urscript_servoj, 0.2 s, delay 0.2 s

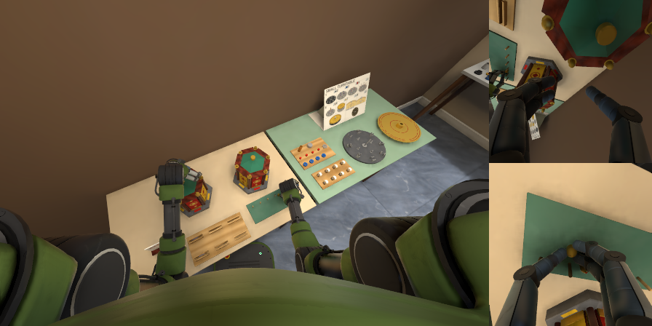R joints 2 -6 78 -32 -48 -120, 432 -269 828, -5 5 -100, -71 70 7, 8, tips 0 -14 146, 12 12 147, -12 10 147. L joints 1 -13 126 -17 -70 -122, 479 220 1099, 32 -27 -91, 64 77 0, 46, tips 0 32 146, 12 -31 146, -12 -31 147. Torso joints 834. Base. Head -3 60. Camera 98 -3 1823, 50 -3 -87, -5 -100 0
servoj([0.0295, -0.1050, 1.3567, -0.5658, -0.8405, -2.1017]) # right
rq_move(240) # right
set_thumb([0.000, -0.014, 0.146]) # right
set_index([0.012, 0.012, 0.147]) # right
set_middle([-0.012, 0.010, 0.147]) # right
servoj([0.0201, -0.2304, 2.2049, -0.2915, -1.2266, -2.1366]) # left
rq_move(162) # left
set_thumb([0.000, 0.032, 0.146]) # left
set_index([0.012, -0.031, 0.146]) # left
set_middle([-0.012, -0.031, 0.147]) # left
set_torso([0.834])
set_base([0.000, 0.000, 0.0000])
set_head([-0.0540, 1.0490])

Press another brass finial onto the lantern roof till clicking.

servoj([0.0180, -0.1492, 1.5473, -0.5070, -0.9753, -2.1874]) # right
rq_move(255) # right
set_thumb([0.000, -0.005, 0.142]) # right
set_index([0.012, 0.004, 0.144]) # right
set_middle([-0.012, 0.004, 0.144]) # right
servoj([0.0205, -0.2321, 2.2075, -0.2912, -1.2267, -2.1370]) # left
rq_move(161) # left
set_middle([-0.012, -0.032, 0.146]) # left
set_base([0.000, 0.000, 0.0001])
